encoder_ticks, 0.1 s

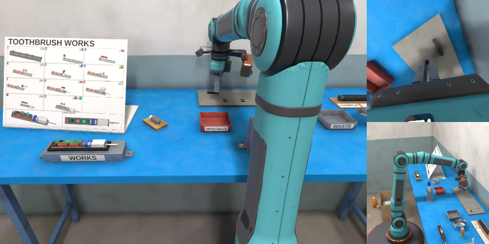R joints -4 2 104 0 74 111, 672 43 49, 0 0 -100, 96 -29 0, 8. Camera -250 168 460, 85 1 -53, 1 -100 0
2001,2074,3226,2046,2889,3311,8

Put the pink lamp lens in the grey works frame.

1973,2047,3223,2048,2919,3324,0
